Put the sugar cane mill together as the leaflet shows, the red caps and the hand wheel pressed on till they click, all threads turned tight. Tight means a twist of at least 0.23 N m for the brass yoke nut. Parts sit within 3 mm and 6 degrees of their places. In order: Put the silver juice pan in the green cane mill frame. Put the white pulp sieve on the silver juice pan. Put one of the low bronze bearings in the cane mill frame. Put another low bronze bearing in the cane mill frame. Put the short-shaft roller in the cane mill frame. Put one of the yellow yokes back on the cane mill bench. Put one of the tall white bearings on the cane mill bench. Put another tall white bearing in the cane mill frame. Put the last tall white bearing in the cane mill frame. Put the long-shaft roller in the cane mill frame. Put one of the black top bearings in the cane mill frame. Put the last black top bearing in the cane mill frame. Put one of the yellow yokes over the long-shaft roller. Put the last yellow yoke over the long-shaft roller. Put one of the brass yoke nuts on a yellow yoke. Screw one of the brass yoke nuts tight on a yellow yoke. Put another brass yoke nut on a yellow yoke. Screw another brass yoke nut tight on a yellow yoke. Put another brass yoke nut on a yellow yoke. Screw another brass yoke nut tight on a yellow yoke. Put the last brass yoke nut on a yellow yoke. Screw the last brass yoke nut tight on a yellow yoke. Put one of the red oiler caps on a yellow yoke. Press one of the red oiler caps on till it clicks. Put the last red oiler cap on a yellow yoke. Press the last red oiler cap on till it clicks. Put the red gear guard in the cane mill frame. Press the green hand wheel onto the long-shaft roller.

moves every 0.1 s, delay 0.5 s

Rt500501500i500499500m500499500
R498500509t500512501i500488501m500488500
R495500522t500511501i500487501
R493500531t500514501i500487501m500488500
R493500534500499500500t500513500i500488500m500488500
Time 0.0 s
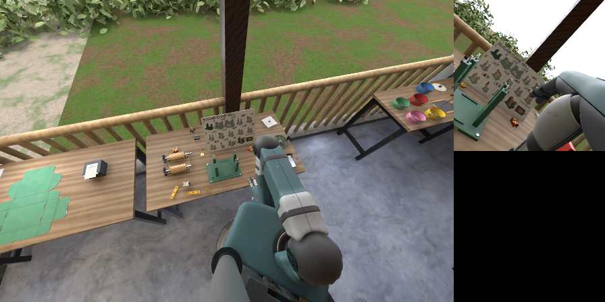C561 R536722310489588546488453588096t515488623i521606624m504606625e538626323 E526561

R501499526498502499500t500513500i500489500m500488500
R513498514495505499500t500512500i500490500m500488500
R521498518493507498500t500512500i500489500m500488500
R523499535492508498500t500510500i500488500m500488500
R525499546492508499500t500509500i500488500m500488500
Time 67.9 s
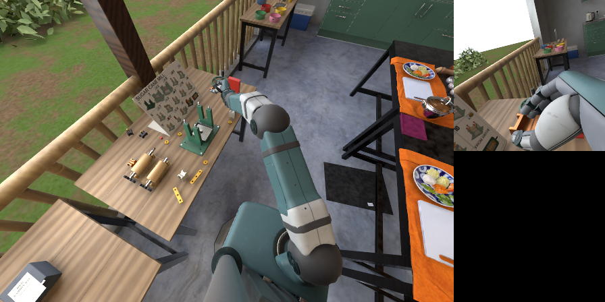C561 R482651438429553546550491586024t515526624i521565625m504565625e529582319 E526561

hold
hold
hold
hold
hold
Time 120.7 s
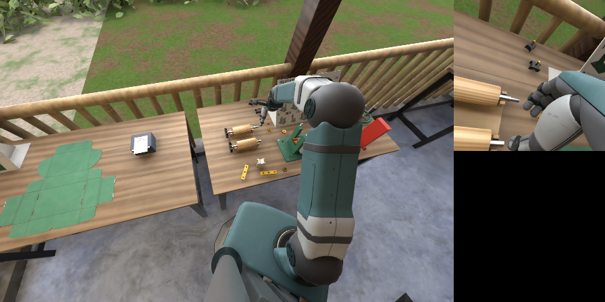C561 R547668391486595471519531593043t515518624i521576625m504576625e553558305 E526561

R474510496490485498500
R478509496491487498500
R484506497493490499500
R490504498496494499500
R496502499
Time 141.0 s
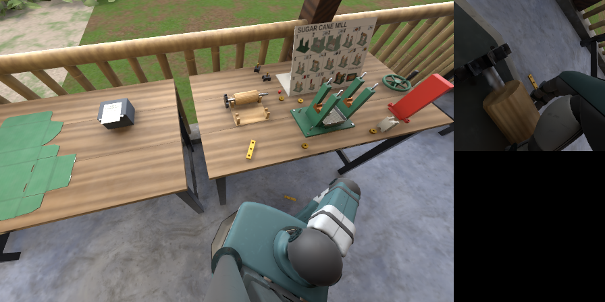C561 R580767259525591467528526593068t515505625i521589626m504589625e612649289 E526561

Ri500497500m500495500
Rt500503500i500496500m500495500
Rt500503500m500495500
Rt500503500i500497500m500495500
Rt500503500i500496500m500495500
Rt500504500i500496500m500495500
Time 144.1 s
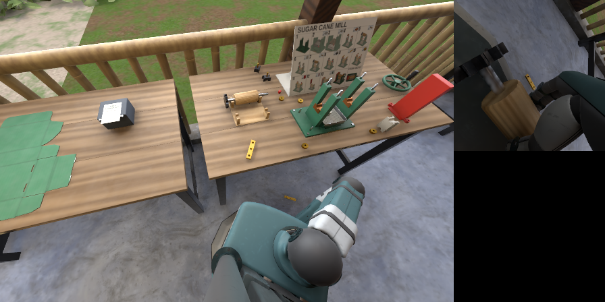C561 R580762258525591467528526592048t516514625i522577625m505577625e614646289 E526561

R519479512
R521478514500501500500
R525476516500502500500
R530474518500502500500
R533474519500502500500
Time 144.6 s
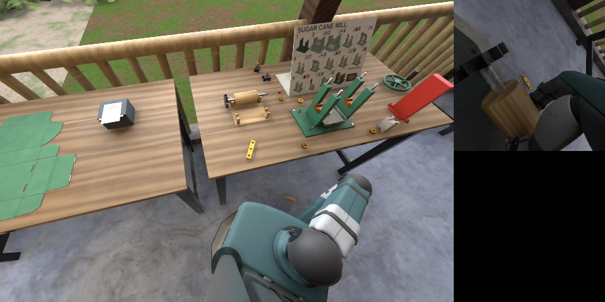C561 R584757261524591467529526592048t516514625i522577625m505577625e616638290 E526561

R533474520500502500500
R533473519500502500500
R533473519500502500500t504547483
R532472519
R532470518500501500500
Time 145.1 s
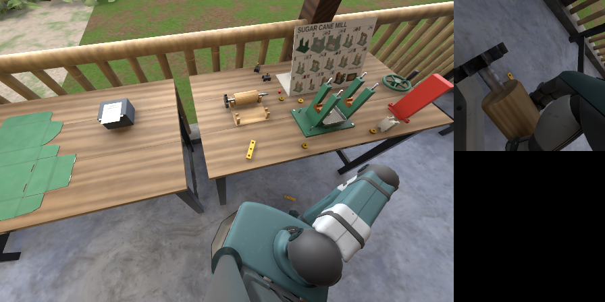C561 R596746269523591466532526591048t516514625i522577625m505577625e621618290 E526561

R530468516500502500500
R528466515
R526464515
R525462514500501500500
R522460511
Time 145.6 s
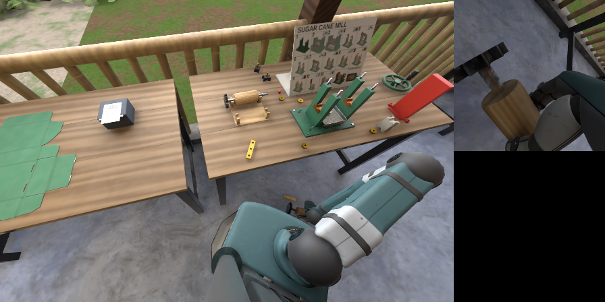C561 R614732279522591465535526590048t517514625i522577625m505577625e620592287 E526561

R519458510
R516456509500501500500
R514455507
R512455506
R511455505
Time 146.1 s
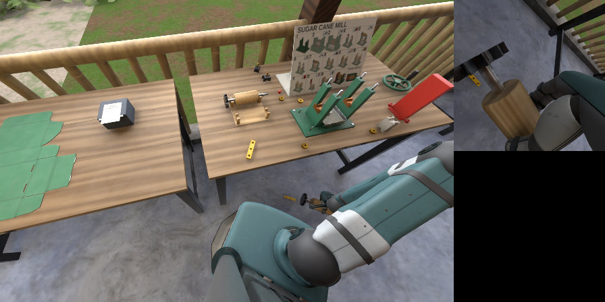C561 R629715287521591464537526589048t517514625i522577625m505577625e614570280 E526561

R511454505500501500500
R511454505
R511454505
R511454505
R510454505
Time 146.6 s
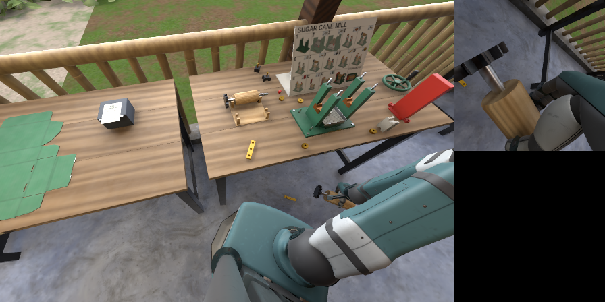C561 R638692291521591464538526589048t517514625i522577625m505577625e601550271 E526561

R510456505500501500500
R508464504
R506474503
R503485502
hold
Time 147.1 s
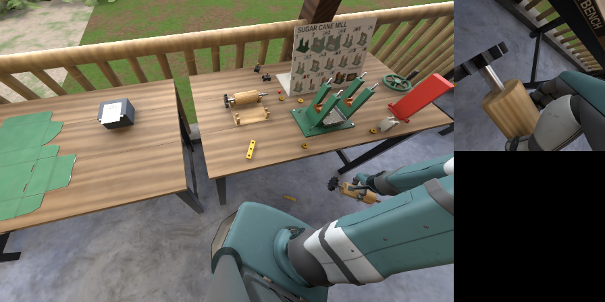C561 R644669293521591464538526589048t517514625i522577625m505577625e586537261 E526561

hold
hold
R499497501
R499494501e498496499
R499489501e498491499
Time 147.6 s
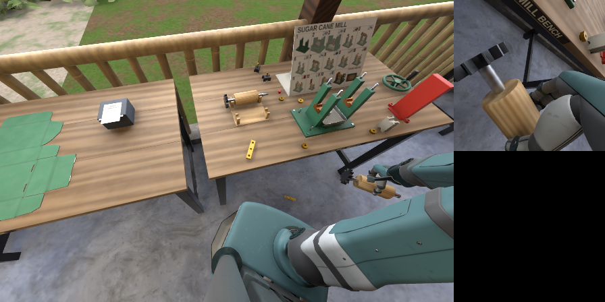C561 R648653295521591464539526588048t517514625i522577625m505577625e577533255 E526561

R500484500e499486500
R500480500e499482500
R499477501e498479499
R499473501e496478498
R499473501e496478498
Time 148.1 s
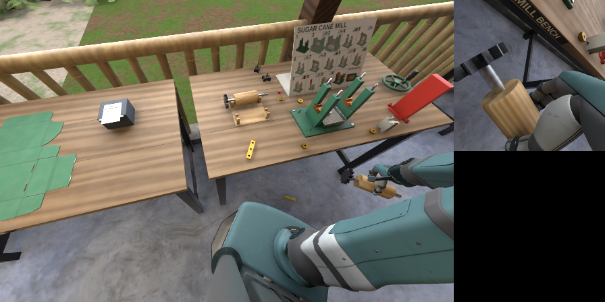C561 R648653295521591464539526588048t517514625i522577625m505577625e577533255 E526561

R499475501e498479499
R499478501e499479500
R499477500e499479500
R499477500e499478499
R499476501e499478499
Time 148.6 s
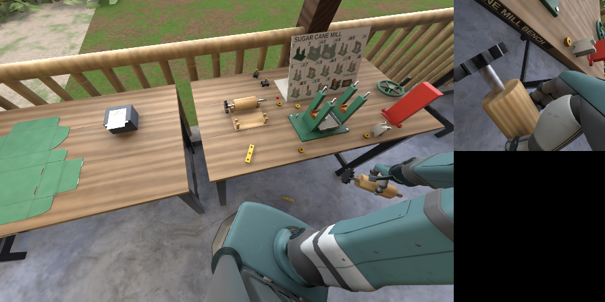C561 R648651295521591464539526588048t517514625i522577625m505577625e576533255 E526561

R499476501e498478499
R500477501e499479499
R500478500e499479500
R499477501e498479499
R499477501e498479499
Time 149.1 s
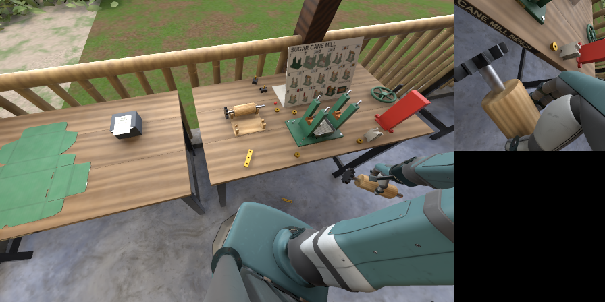C561 R648651295521591464539526588048t517514625i522577625m505577625e576533255 E526561

R499478501e499479500
R499477500e499479499
R499477500e499479499
R499477501e499479500
R500477501e499479500
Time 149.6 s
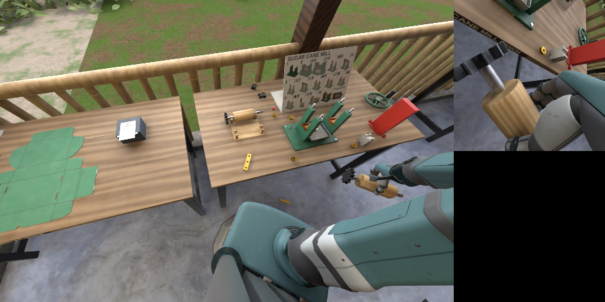C561 R648651295521591464539526588048t517514625i522577625m505577625e576533255 E526561

R500477501e499479499
R499477500e499479499
R499477501e499478499
R499477501e499478500
R499476501e498478499
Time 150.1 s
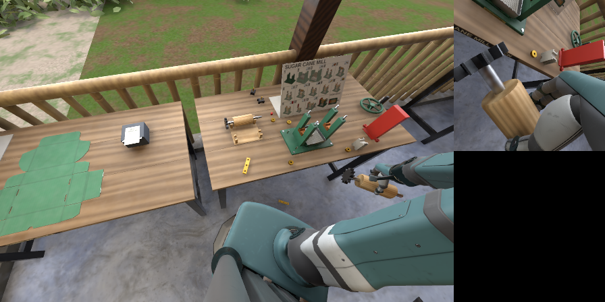C561 R648651295521591464539526588048t517514625i522577625m505577625e576533255 E526561

R499476500e498479499
R499478500e499479500
R499481501e501480501
R499485501e503482502
R499489501e503489501
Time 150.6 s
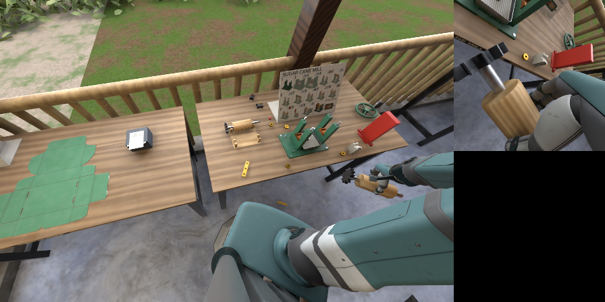C561 R648651295521591464539526588048t517514625i522577625m505577625e576533255 E526561

hold
hold
hold
hold
hold
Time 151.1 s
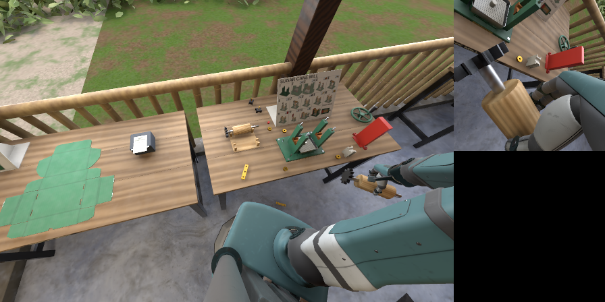C561 R648653295521591464539526588048t517514625i522577625m505577625e577532255 E526561

R500496512500497500500
R500495524500494500500
R499495537500492500500
R497494546500490501500
R494494550499489501500
R491494551499488500500
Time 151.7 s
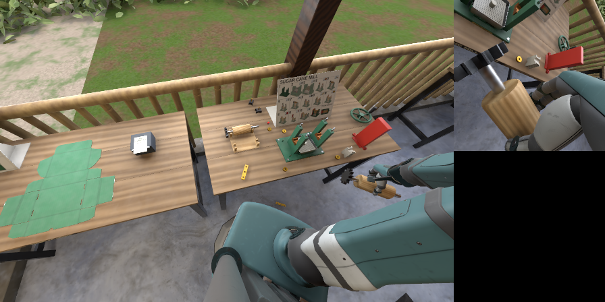C561 R648653295521591464539526588048t517514625i522577625m505577625e577533255 E526561

R488494552500488500500
R486494552500489500500
R484495551500489500500
R482495550500489500500
R479494549500490500500
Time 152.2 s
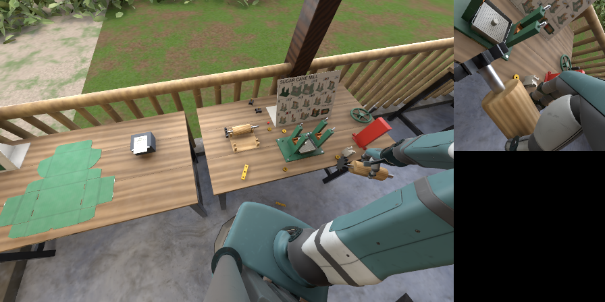C561 R648652314526591466525527593048t517514625i522577625m505577625e580535263 E526561

R477494548500490500500
R475494547500490500500
R473495546500490500500
R471496545500490500500
R471499543500490500500
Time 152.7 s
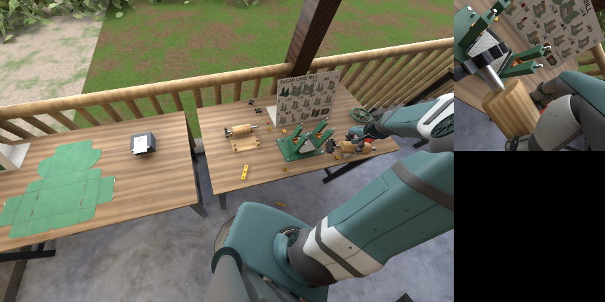C561 R642650341533590471505529596048t517514625i522577625m505577625e581540275 E526561

R472507537500491500500
R476514529500493500500
R485517517500496500500
R494516506
R498509500
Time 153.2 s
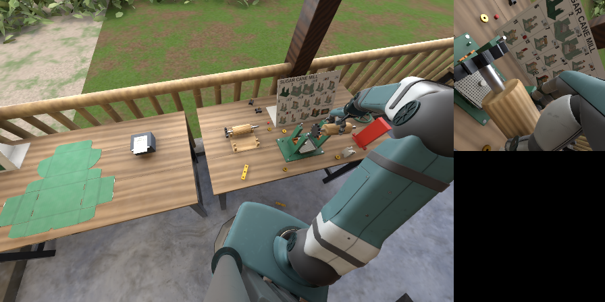C561 R629649366538590477487530595048t517514625i522577625m505577625e579546286 E526561

hold
R498497500
hold
hold
hold
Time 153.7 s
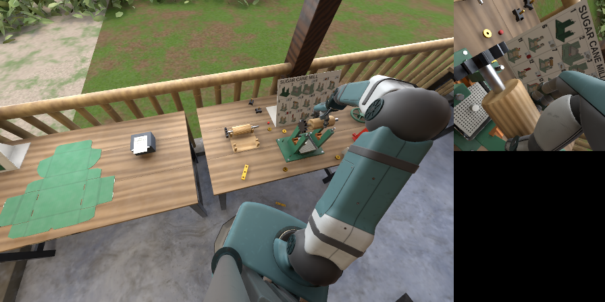C561 R621657379540589480477531592047t517514625i522577625m505577625e578553295 E526561

hold
R498496499
hold
Rt502546483i497468490
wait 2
R499508500499499500500
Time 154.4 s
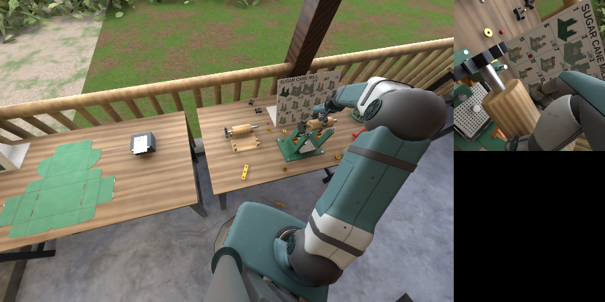C561 R620658379540589481477530593047t517514625i522577625m505577625e578553296 E526561

R499518501
R499526501
R499527501t500546483m502482495
R498529499
R498528500
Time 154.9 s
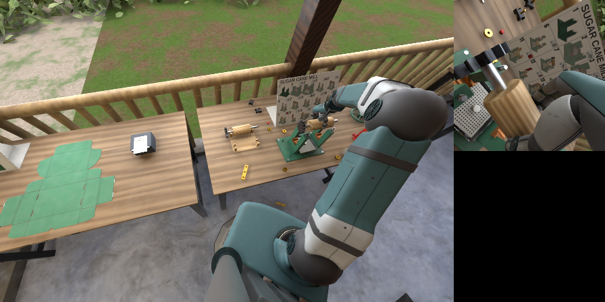C561 R620658379540589481477530593047t517515625i519577625m504577625e578553295 E526561

R498525500
R499520500
R499514499
R499509500
R498508500
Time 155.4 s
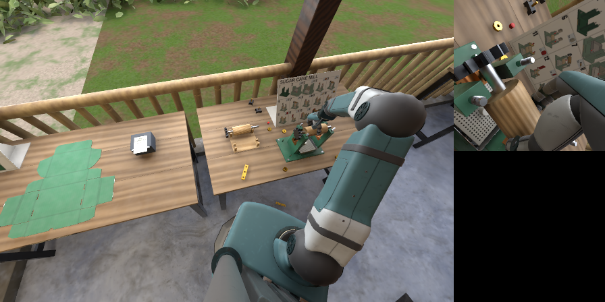C561 R620674379541589480477531592048t516515625i519577625m505577625e580560301 E526561

R498509500
R499508500
R500507501
R500508500
R500509500
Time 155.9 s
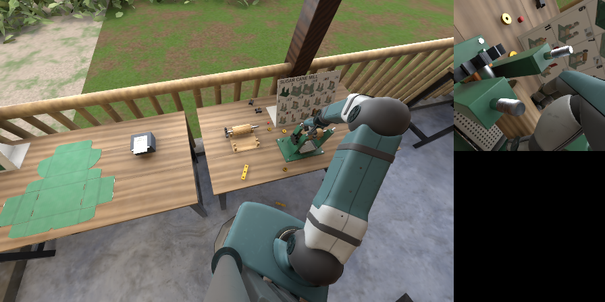C561 R620684379541589480477531592048t516515625i519577625m505577625e582566305 E526561

R500509500
hold
hold
hold
R500500500t501536490i501476494m500487496
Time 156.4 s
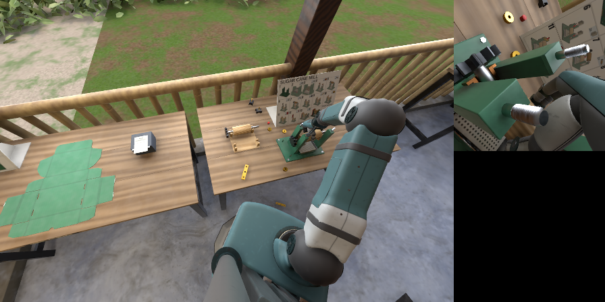C561 R620687380541589481477531592048t516514624i518577625m505576625e583569307 E526561

Rt500513498i501492499m500495499
R500498499t500499500i500501500m500501500
Rt500497500i499503500m500503500
Rt500495500i499505500m500505500
Rt501485499i500517499m500516499
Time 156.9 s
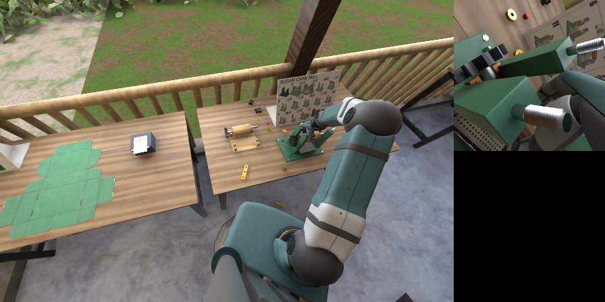C561 R620690379540589480477531592048t514514624i519577625m506577626e583570307 E526561

Rt501487499i501516499m499513499
Rt501493500i502508500
Rt500500501m499502500
Rm499500500
R500498500t500502500
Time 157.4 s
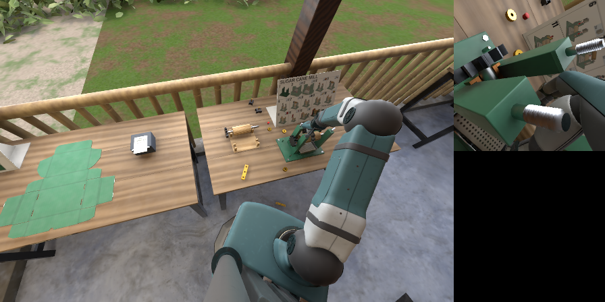C561 R620689379541589480477531592057t514509624i519581626m506581626e583570307 E526561

R500490500
R500480500
R500473499
R500470499
R501468497
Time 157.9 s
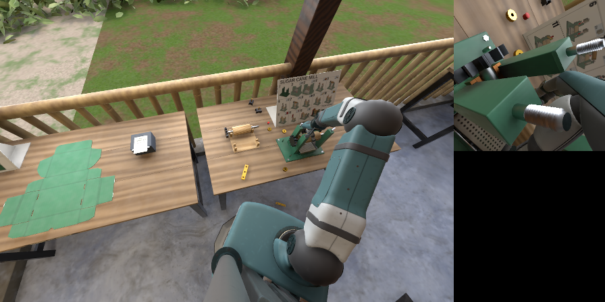C561 R620689379540589480477531592078t515500625i521593626m504593625e583570307 E526561

R502465494
R502459490500501500500
R502456486500503501500
R498460483502508503500
R493468481505512504500
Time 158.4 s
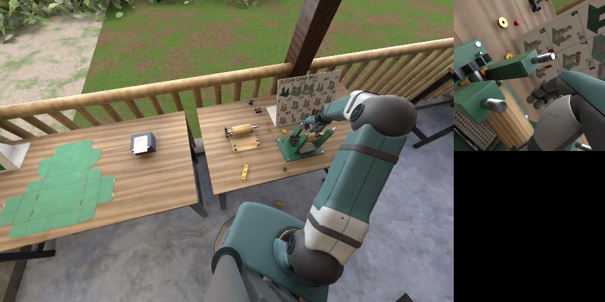C561 R620677379541589480476531592076t515501624i521592626m504593625e581564304 E526561

R490480481506515505500
R488489483507516506500
R487494484507516506500
R486494484508516507500
R486493484508516507500
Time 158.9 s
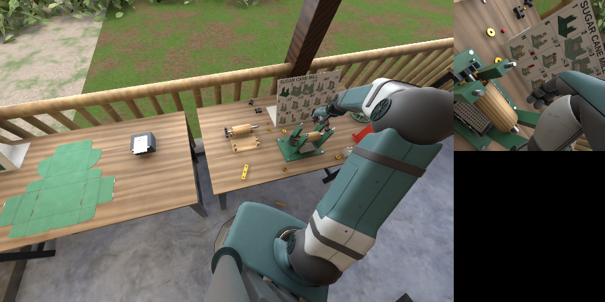C561 R619656372537591480483528595076t515501624i521592626m504593625e577550293 E526561

R487493484508515507500
R488494483508515507500
R488494483508515507500
R488494484507514507500
R489495485507513507500
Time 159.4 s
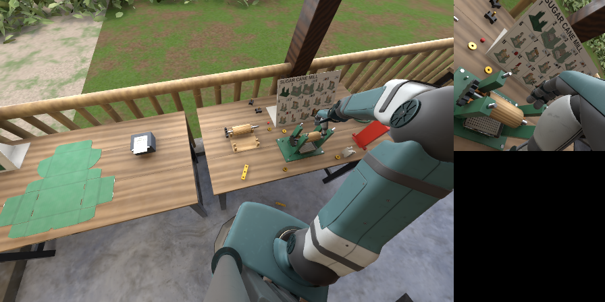C561 R612651363521597485510514599076t515501624i521592626m504593625e572541282 E526561

R491496488506510506500
R494498491504507504500
R497499496
hold
hold
